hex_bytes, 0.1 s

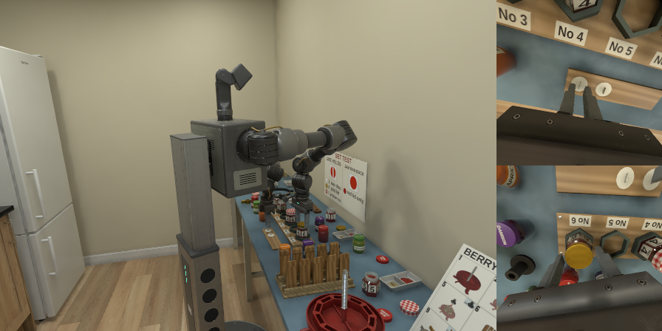R 231 596 1305, 0 100 0, -44 0 90, 58. L 72 645 1417, 0 100 0, 20 0 -98, 16. Base. Camera 692, -1 22 97, 100 5 0

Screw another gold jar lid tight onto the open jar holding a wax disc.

800800800800800800A6C800800800800800800DA0800800800
